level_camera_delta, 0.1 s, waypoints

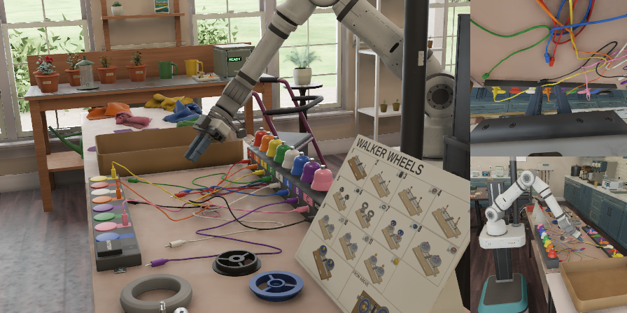R -137 396 1518, -60 70 -39, 54 0 -84, 21. Base. Camera 1302, -1 26 97, 100 4 0

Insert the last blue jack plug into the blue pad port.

R490520500501500500497 B500500500
